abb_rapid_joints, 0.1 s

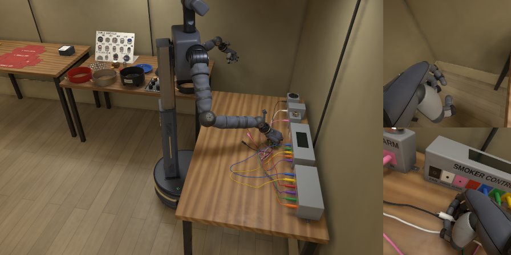R joints -1 43 -8 87 38 -40 40, 517 -414 847, 15 31 -94, 90 -44 0, 2, tips 17 35 106, 18 60 107, 7 44 68, -10 41 61, -21 40 56. L joints -11 35 17 128 35 -78 42, 441 350 1024, 14 -31 -94, -91 -42 0, 12, tips 17 -27 107, 17 -66 108, 6 -44 74, -10 -40 66, -21 -39 60. Torso joints 832. Base. Camera -182 -1757 2032, 11 79 -60, 99 -14 -1
T_ROB_R: MoveAbsJ [-1.5,43.2,-8.3,87.0,37.5,-39.6,39.8], vmax, fine, tool0;
T_ROB_R: g_MoveTo 2.2;
T_ROB_R: Set_thumb [16.9,34.7,105.8];
T_ROB_R: Set_index [18.2,59.6,107.3];
T_ROB_R: Set_middle [6.7,44.1,68.3];
T_ROB_R: Set_ring [-9.9,40.6,60.7];
T_ROB_R: Set_little [-21.3,39.8,55.7];
T_ROB_L: MoveAbsJ [-11.3,35.2,16.9,128.3,35.0,-78.2,41.9], vmax, fine, tool0;
T_ROB_L: g_MoveTo 12.4;
T_ROB_L: Set_thumb [17.0,-27.4,106.6];
T_ROB_L: Set_index [17.3,-66.2,107.6];
T_ROB_L: Set_middle [6.1,-43.6,73.8];
T_ROB_L: Set_ring [-9.6,-40.2,65.8];
T_ROB_L: Set_little [-21.1,-38.7,59.7];
Set_torso [831.9];
Set_base [0.0,0.0,0.0];

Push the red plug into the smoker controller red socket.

T_ROB_R: MoveAbsJ [-1.2,43.4,-8.3,87.0,37.8,-39.8,39.7], vmax, fine, tool0;
T_ROB_R: g_MoveTo 7.6;
T_ROB_R: Set_thumb [17.6,30.5,106.3];
T_ROB_R: Set_index [17.5,63.1,107.7];
T_ROB_R: Set_middle [6.7,42.6,72.5];
T_ROB_R: Set_ring [-10.1,40.2,64.9];
T_ROB_R: Set_little [-21.6,40.0,57.1];
T_ROB_L: Set_index [17.3,-65.8,107.6];
T_ROB_L: Set_middle [6.5,-43.9,74.0];
T_ROB_L: Set_ring [-9.7,-40.2,65.8];
T_ROB_L: Set_little [-20.9,-38.7,59.7];
Set_base [0.2,0.0,0.0];
